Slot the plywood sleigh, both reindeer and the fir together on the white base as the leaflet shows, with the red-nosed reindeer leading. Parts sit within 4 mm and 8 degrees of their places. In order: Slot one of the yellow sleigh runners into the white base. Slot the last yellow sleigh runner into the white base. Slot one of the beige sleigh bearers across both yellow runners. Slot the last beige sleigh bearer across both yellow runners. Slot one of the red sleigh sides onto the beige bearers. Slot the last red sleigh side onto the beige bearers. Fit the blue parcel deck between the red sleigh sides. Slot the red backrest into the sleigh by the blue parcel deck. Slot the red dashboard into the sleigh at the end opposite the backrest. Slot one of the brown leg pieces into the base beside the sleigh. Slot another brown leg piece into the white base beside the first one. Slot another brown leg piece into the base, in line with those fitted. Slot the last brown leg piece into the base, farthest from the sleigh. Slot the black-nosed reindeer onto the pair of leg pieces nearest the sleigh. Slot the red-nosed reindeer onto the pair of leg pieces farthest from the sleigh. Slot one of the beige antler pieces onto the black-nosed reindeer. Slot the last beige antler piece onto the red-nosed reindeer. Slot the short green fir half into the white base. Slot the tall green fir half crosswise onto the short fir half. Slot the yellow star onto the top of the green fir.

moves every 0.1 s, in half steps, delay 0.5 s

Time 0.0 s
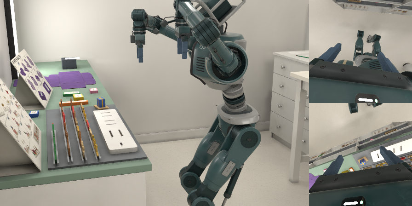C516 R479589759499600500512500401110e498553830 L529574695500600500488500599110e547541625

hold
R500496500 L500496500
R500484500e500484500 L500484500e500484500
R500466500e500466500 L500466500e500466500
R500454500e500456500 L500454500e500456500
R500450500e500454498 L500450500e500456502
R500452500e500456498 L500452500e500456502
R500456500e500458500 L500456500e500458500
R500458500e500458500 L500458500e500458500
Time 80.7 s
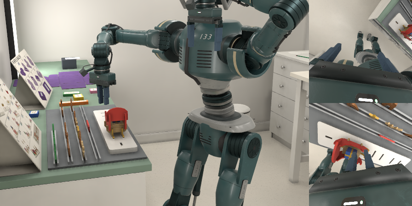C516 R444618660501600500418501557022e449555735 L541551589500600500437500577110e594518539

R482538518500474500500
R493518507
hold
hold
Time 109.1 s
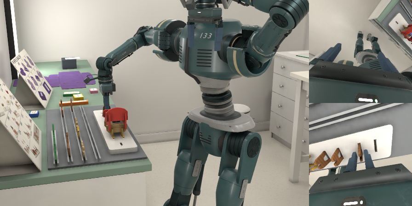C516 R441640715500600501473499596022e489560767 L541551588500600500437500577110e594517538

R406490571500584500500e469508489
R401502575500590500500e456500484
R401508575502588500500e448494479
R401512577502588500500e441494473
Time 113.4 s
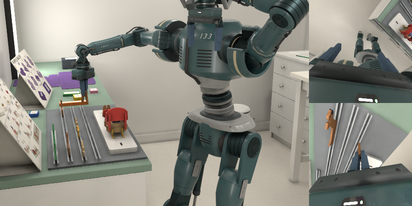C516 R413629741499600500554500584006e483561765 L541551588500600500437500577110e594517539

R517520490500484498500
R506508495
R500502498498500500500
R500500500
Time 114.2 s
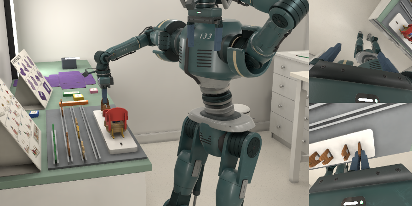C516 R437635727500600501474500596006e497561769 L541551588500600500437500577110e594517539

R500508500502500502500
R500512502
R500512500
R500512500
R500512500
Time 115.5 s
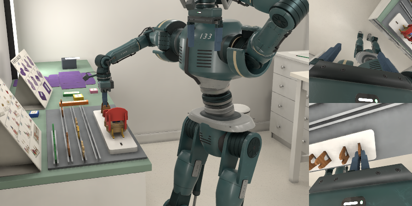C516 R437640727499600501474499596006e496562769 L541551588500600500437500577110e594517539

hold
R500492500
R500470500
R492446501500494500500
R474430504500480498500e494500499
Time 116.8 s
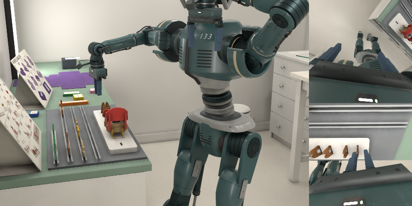C516 R427624729499600500446499584022e491561768 L541551588500600500437500577110e594517539

R409528512500424502500
R435532510502446502500
R463530507502468502500
R484518505
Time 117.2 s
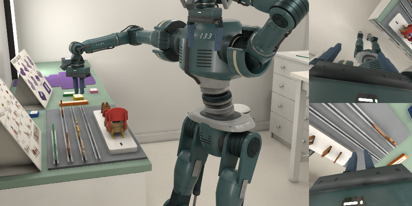C516 R404625732500600499406500533022e473559759 L541551588500600500437500577110e594517539

hold
R500500500500500502500
R500500500
hold
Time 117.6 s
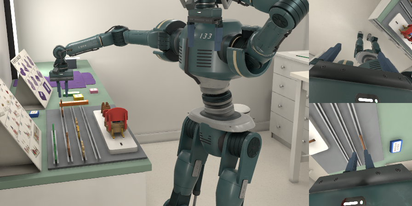C516 R385630734501600500402501479022e457558746 L541551588500600500437500577110e594517539

hold
R500520500
R500540500
R500558500
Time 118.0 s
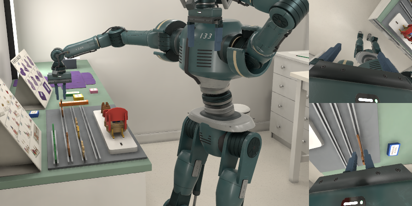C516 R383632734500600500404500474022e455558744 L541551588500600500437500577110e594517539

R500564502
R500554502
R500538502
R500520500
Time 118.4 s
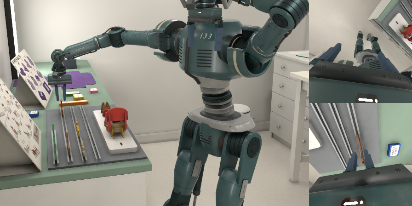C516 R383635734500600500404500474022e455558743 L541551588500600500437500577110e594517539

hold
hold
R500500500500500500478
hold
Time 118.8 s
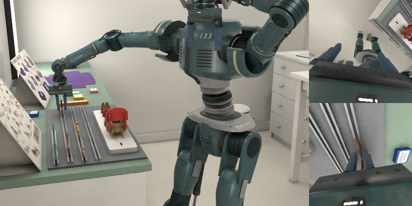C516 R383647734500600500404500473022e452562739 L541551588500600500437500577110e594517539

hold
hold
hold
hold
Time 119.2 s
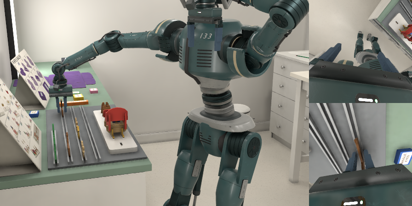C516 R383648734500600500404500474022e452563738 L541551588500600500437500577110e594517539

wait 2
R500478500
R504456498
R519444488500500500500
R538446472
R566452454
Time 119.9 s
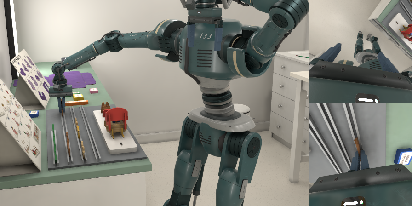C516 R383648734500600500404500474005e452563738 L541551588500600500437500577110e594517539

R591458439
R604464432e561500551
R606470428e552506539
R606474428e545508528
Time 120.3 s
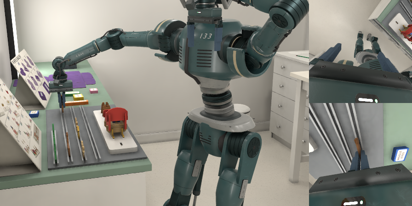C516 R385641733500600500404500473005e455560743 L541551588500600500437500577110e594517539

R606476428e536506523
R608480426
R608486428
R606492430500500496500
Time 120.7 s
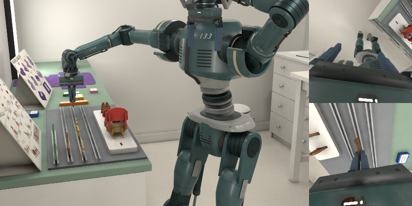C516 R402631722499600501404499473005e467558755 L541551588500600500437500577110e594517539

R600498435
R578510449
R549520467
R525518484
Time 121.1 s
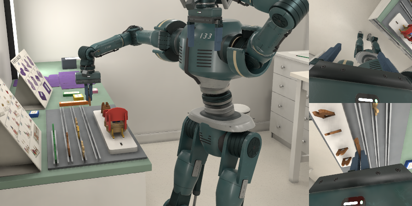C516 R425626706498600500404498474005e476559761 L541550589500600500437500577110e594517539

hold
hold
hold
hold
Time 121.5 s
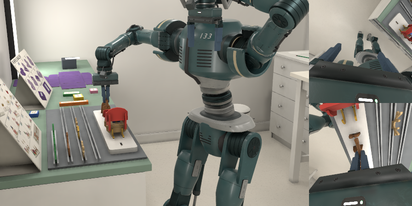C516 R445625693499600500404499474005e475558760 L541551588500600500437500577110e594517539

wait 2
R500502500
R500506500
R500510498500500502500
R500512498
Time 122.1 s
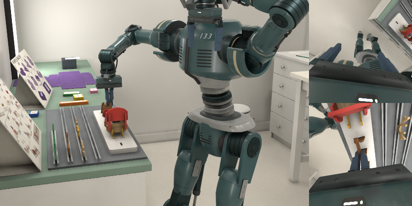C516 R448628691500600500404500474005e474558760 L541551588500600500437500577110e594517539

R500512500
R500512500
R500512500
R500510500
R500510500
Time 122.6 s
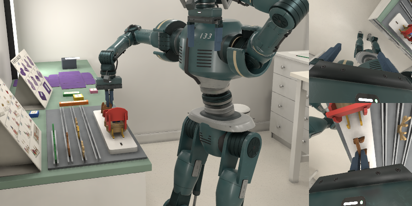C516 R448629690499600500404499474005e473558759 L541551588500600500437500577110e594517539

R500512500
R500512500
R500512500
R500510500
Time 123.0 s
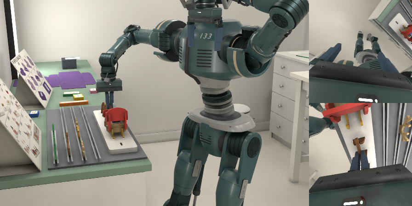C516 R448632690499600500404499473005e473558759 L541551588500600500437500577110e594517539

R500510500
R500508500
hold
hold
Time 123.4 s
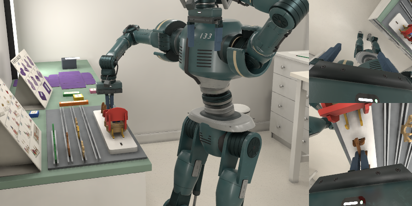C516 R448634690499600500404499474005e472558758 L541551588500600500437500577110e594517539

R500500500
hold
hold
hold
R500500500500500500517
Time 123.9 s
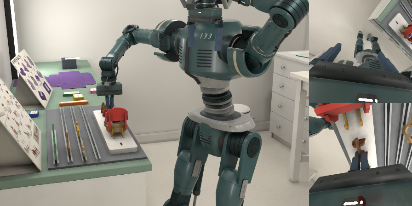C516 R448636690499600500404499474005e471558758 L541551588500600500437500577110e594517539

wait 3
R500494500
R500474500
R495452494
R487440473
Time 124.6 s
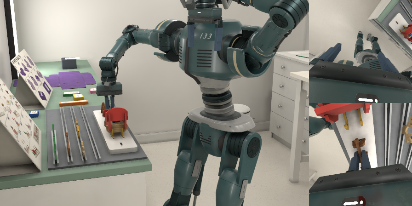C516 R448636690499600500404499474015e471558758 L541551588500600500437500577110e594517539

R479444444
R466464417
R459484399
R458496393
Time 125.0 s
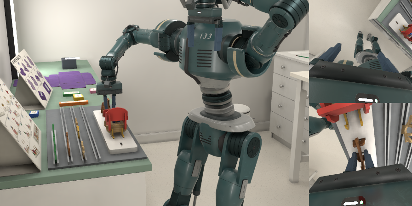C516 R448634690499600500404499473022e472558759 L541551588500600500437500577110e594517539

R458500393e420494397
R458504393500500500500e436494393
R456506392e446494393
R458510393
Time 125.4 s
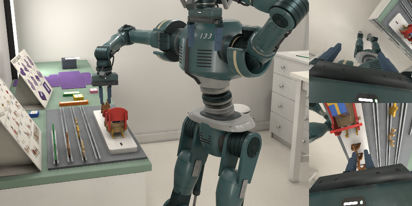C516 R443623679499600500404499474022e463557752 L541551589500600500437500577110e594517539

R458514393
R458516395
R456518396
R459522399
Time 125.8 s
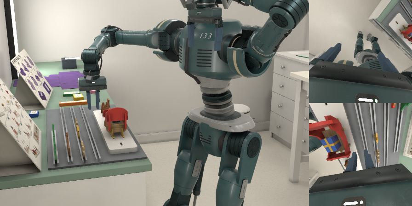C516 R434622656500600500404500474022e446556729 L541550589500600500437500577110e594517539

R464526413
R474532438
R485530465
R493518487
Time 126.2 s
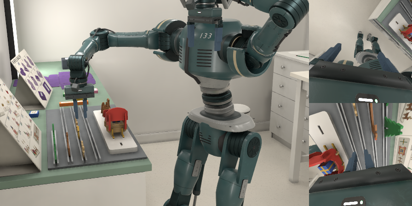C516 R425625633500600500403500474022e438557706 L541551588500600500437500577110e594517539

hold
hold
hold
hold
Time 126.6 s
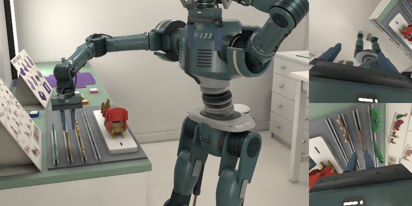C516 R418630614500600501404500474022e438561685 L541551588500600500437500577110e594517539

R500518500
R500540502
R500558502
R500564502
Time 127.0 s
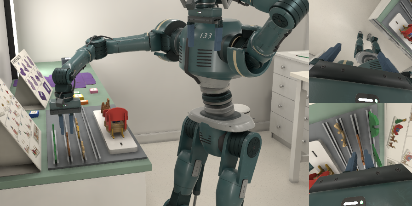C516 R417632612500600500404500474022e438562683 L541551588500600500437500577110e594517539

R502556500
R502538500
R500520500500500500500
hold
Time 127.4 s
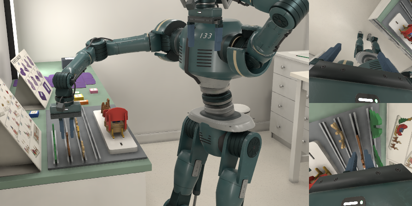C516 R417638613500600500404500474022e438564683 L541551588500600500437500577110e594517538

hold
R500498500500500500478
hold
hold
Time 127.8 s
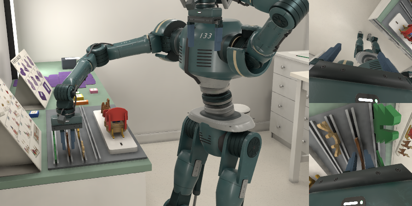C516 R417648613500600500404500474022e439570681 L541551588500600500437500577110e594517538

hold
R500500500
hold
hold
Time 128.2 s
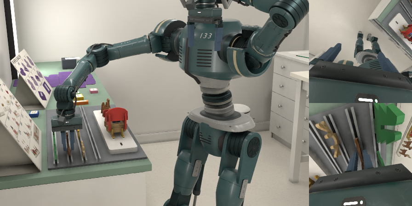C516 R417648613500600500404500474013e440570681 L541551588500600500437500577110e594517538

hold
R500478500e496482502
R500458504
R504446520
R508448539
R515450571
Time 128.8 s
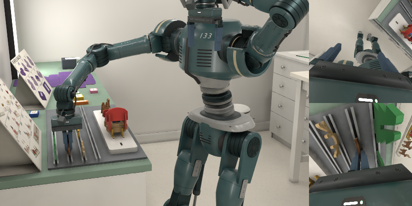C516 R417648613500600500404500474005e440570681 L541551588500600500437500577110e594517538

R519454599
R522460612
R525462614
R525464616
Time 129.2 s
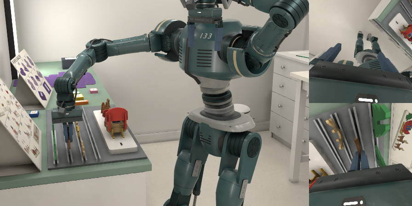C516 R418640615499600500404499474005e438565684 L541551588500600500437500577110e594517538

R525466614
R525468616
R523468616
R523470618
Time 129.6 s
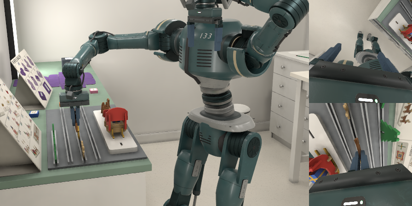C516 R422630636499600500404499474005e438560705 L541551589500600500437500577110e594517538

R523472618
R525472618
R525474618
R523476616e601514573
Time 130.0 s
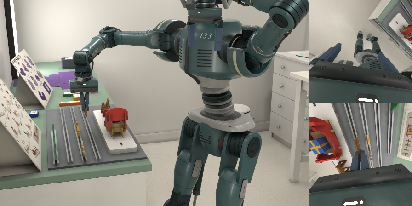C516 R427623661499600500404499474005e446557730 L541551588500600501437500577110e594517538

R523478618e606520563
R523482618
R522494612
R518532583
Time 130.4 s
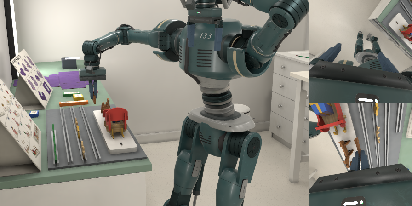C516 R432617686499600500404499474005e463557752 L541551588500600500437500577110e594517538

R508568545e537502511
R502574520e514504505
R501560506e500502500
R500532500
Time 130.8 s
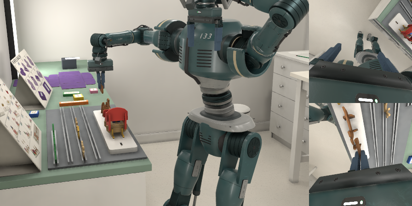C516 R437612712500600500404500474005e486560766 L541550589500600500437500577110e594517539

hold
hold
R500500500
hold
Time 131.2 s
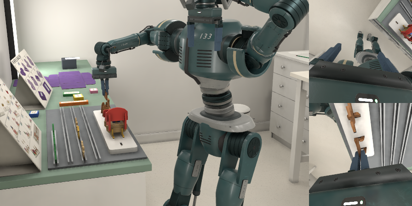C516 R439625721500600501404500474005e496560769 L541550588500600500437500577110e594517539

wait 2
R500502500
R500506502
R498510502
R498512502
R500512500
R500512500
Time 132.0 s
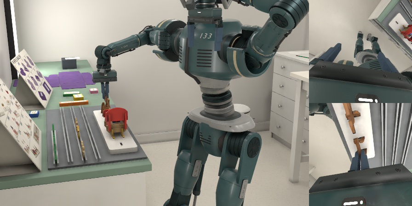C516 R439628721500600501404500474005e496560769 L541551588500600500437500577110e594517539

R500512500
R500510500
R500510500
R500512500
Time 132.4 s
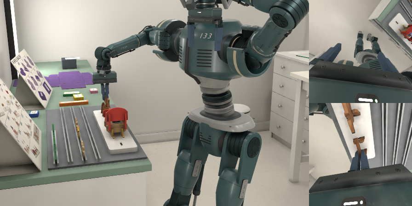C516 R439630721500600501404500474005e495560769 L541551588500600500437500577110e594517539

R500512500
R500510500
R500510500
R500510500
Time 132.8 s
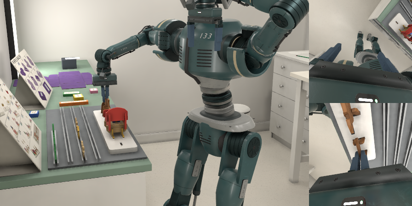C516 R439632721500600501404500474005e495560769 L541551588500600500437500577110e594517539

R500508500
hold
hold
R500502500500500500517
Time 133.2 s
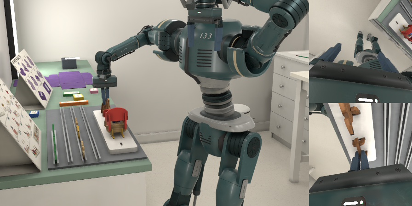C516 R439635721500600501404500474005e494560768 L541551588500600500437500577110e594517539

hold
hold
hold
hold
